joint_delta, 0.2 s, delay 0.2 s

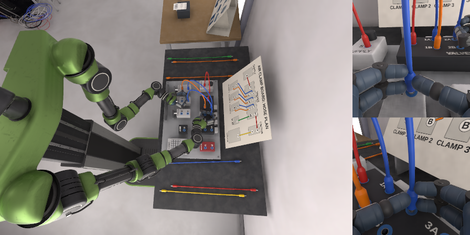R joints -35 26 42 89 -50 -13, 598 268 903, 68 69 -22, 73 -67 13, 4, tips 0 -9 128, 12 12 131, -12 12 132. L joints 55 -19 97 73 -88 -8, 440 368 900, 96 9 -26, 5 -99 -13, 4, tips 0 9 128, 12 -12 131, -12 -12 132. Torso joints 701. Base. Camera 509 -156 2014, -12 33 -94, 99 5 -11

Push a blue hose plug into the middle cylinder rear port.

R500525433533500449496t500511492i500489494m500489492 L498507473500507484496t500489493i500509495m500511493 B500500500
